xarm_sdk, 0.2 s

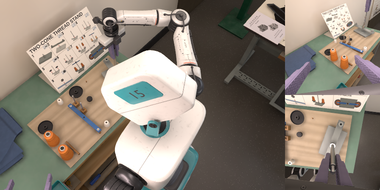R 481 -304 254, -1 0 -100, -17 -99 0, 15. L 365 375 317, 56 -63 -54, -75 -67 0, 128. Base. Camera -78 318 1334, 25 -41 -88, -84 -54 1
right.set_servo_cartesian([480.7, -304.0, 254.0, 180.0, 0.4, -9.7])
right.set_gripper_position(102)
left.set_servo_cartesian([365.4, 375.1, 317.4, 179.6, -57.2, -47.8])
left.set_gripper_position(850)
base.move(0.0, 0.0, 0.0)

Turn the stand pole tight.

right.set_servo_cartesian([485.6, -304.4, 253.0, 180.1, -0.3, -37.2])
right.set_gripper_position(42)
left.set_servo_cartesian([366.8, 375.1, 316.8, 179.4, -57.2, -47.7])
base.move(0.2, 0.0, 0.0)
